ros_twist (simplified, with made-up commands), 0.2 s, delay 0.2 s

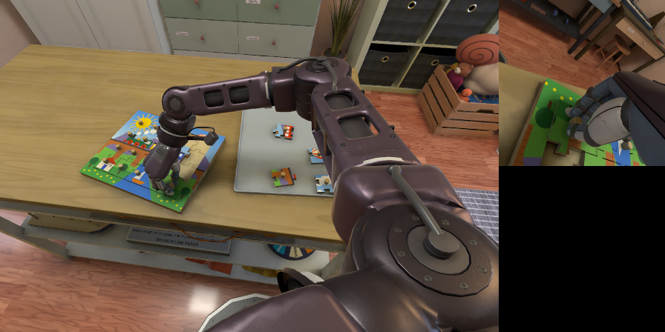R 461 -59 31, 2 2 -100, -30 95 1, 5, tips 13 31 105, 20 50 105, 6 46 105, -8 34 51, -18 34 46. Base. Head -34 55. Camera 111 -43 530, 47 -32 -82, -57 -82 0

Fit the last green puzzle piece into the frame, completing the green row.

twist: {linear: {x: 0.000, y: 0.000, z: 0.000}, angular: {x: 0.00, y: 0.00, z: 0.00}}
gripper: {position: 0.002}
thumb: {thumb_x: 0.000, thumb_y: 0.000, thumb_z: 0.000}
index: {index_x: -0.004, index_y: -0.005, index_z: -0.004}
middle: {middle_x: 0.000, middle_y: 0.000, middle_z: 0.000}
ring: {ring_x: 0.000, ring_y: 0.000, ring_z: 0.006}
little: {little_x: 0.000, little_y: -0.001, little_z: 0.006}
cmd_vel: {linear: {x: 0.000, y: 0.000}, angular: {z: 0.00}}
head: {pan: 0.00, tilt: 0.00}
